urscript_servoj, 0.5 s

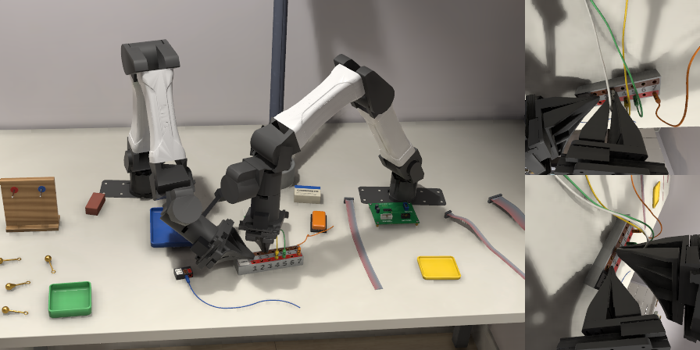R joints 19 9 142 -12 48 48, 325 -60 30, 24 80 -55, 7 55 83, 0. L joints 52 33 80 60 98 39, 310 -27 38, 19 -2 -98, 21 98 2, 5. Camera 1728 -114 1160, -83 4 -55, 2 100 5
servoj([0.3395, 0.1508, 2.4741, -0.2152, 0.8365, 0.8358]) # right
rq_move(255) # right
servoj([0.9073, 0.5748, 1.3938, 1.0424, 1.7078, 0.6889]) # left
rq_move(236) # left

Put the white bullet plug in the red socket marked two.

servoj([0.3398, 0.1508, 2.4742, -0.2155, 0.8365, 0.8342]) # right
servoj([0.8938, 0.5717, 1.3732, 1.1063, 1.7277, 0.9830]) # left
rq_move(255) # left
